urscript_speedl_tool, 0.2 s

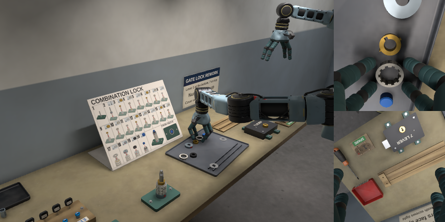R 553 281 1378, 0 100 0, -95 0 -30, 112, tips 19 -66 131, 19 66 131, -19 66 131, -19 -66 131. L 173 641 1192, 0 100 0, -85 0 53, 33, tips 18 25 131, 19 -25 131, -19 -25 131, -19 25 131. Base. Camera 660, 1 39 92, 100 -2 0

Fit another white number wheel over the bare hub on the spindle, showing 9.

speedl(in_tool([0.000, 0.000, 0.000, 0.00, 0.00, 0.00]), a=5) # right
rq_move(0) # right
set_thumb([0.000, 0.000, 0.000]) # right
set_index([0.000, 0.000, 0.000]) # right
set_middle([0.000, 0.000, 0.000]) # right
set_ring([0.000, 0.000, 0.000]) # right
speedl(in_tool([0.000, 0.000, 0.000, 0.00, 0.00, 0.00]), a=5) # left
rq_move(211) # left
set_thumb([0.000, -0.047, 0.000]) # left
set_index([0.000, 0.049, 0.003]) # left
set_middle([0.000, 0.047, -0.001]) # left
set_ring([0.000, -0.041, 0.001]) # left
set_base([0.000, 0.000, 0.00])
